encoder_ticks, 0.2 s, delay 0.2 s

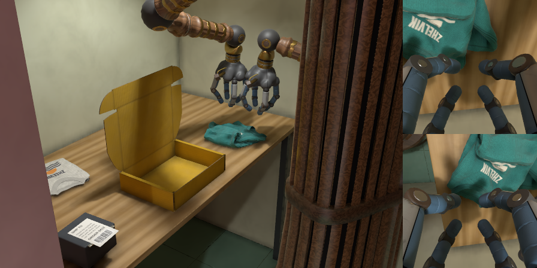R joints 78 20 -116 117 12 -100 60, 495 -92 152, 17 0 -99, 94 -30 16, 46, tips 0 -33 179, 32 0 179, 0 33 179, -33 0 179. L joints 18 64 -107 85 56 -70 -29, 644 -48 141, 14 -1 -99, 29 96 3, 46, tips 0 33 179, 33 0 179, 0 -33 179, -33 0 179. Torso joints 595. Base. Camera -875 864 829, 80 -41 -43, -46 -89 -1
2938,2278,734,3381,2186,909,2733,46,0,-33,179,32,0,179,0,33,179,-33,0,179,2248,2772,831,3018,2681,1247,1720,46,0,33,179,33,0,179,0,-33,179,-33,0,179,595,0,0,2048

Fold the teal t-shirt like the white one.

2957,2280,714,3321,2210,950,2722,45,0,-33,179,33,0,179,0,33,179,-33,0,179,2188,2739,851,2920,2707,1269,1682,46,0,32,179,33,0,179,0,-33,178,-33,0,179,595,0,0,2048
